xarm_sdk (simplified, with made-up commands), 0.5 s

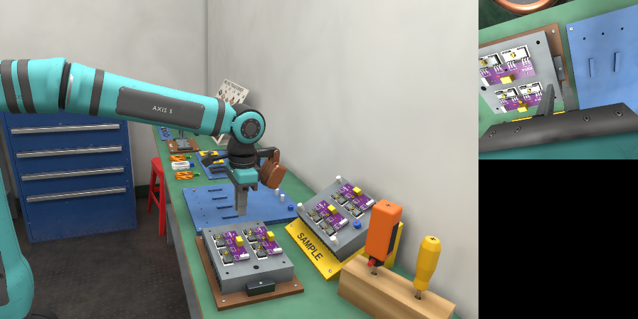R 471 -335 78, -1 0 -100, 68 73 0, 17. Base. Camera -185 -689 497, 82 45 -36, 49 -87 3
arm.set_servo_cartesian([471.1, -334.7, 78.1, -179.8, -0.2, 137.0])
arm.set_gripper_position(128)
base.move(0.0, 0.0, 0.0)

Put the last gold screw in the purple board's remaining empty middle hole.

arm.set_servo_cartesian([554.7, -176.6, 63.8, -180.2, -0.2, 137.0])
base.move(0.1, 0.0, 0.0)
